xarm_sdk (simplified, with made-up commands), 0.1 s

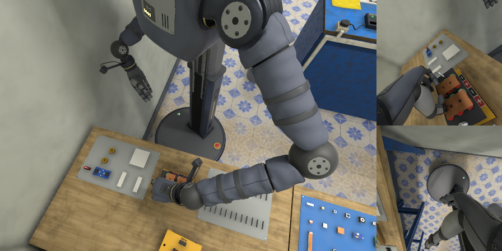R 174 -112 71, 9 92 -37, -8 -36 -93, 96, tips 15 -12 123, 21 106 124, 4 106 125, -13 107 122, -28 104 102. L 399 250 65, 0 -1 -100, -41 91 -1, 14, tips 17 -26 106, 17 -67 108, 6 -44 68, -10 -41 61, -21 -40 55. Base. Camera 424 392 847, -31 -30 -90, -68 73 -1
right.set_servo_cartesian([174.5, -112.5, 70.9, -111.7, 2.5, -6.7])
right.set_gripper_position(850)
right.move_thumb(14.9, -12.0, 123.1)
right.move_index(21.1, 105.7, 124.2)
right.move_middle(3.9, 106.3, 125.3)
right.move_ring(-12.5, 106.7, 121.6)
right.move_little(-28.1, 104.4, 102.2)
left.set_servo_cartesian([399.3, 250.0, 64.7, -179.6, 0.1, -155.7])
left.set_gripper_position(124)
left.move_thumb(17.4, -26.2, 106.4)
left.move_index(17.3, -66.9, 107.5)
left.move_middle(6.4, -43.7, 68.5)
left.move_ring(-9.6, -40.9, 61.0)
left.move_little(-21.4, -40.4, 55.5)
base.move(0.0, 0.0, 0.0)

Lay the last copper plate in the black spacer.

right.set_servo_cartesian([174.5, -112.4, 70.8, -111.7, 2.6, -6.7])
left.set_servo_cartesian([399.2, 250.3, 64.1, -179.6, 0.1, -155.8])
left.set_gripper_position(0)
left.move_thumb(17.9, -29.0, 105.1)
left.move_index(17.5, -62.9, 106.3)
left.move_middle(6.4, -43.7, 68.4)
left.move_ring(-9.7, -41.1, 61.6)
left.move_little(-21.2, -40.4, 55.5)
base.move(0.0, 0.1, 0.0)
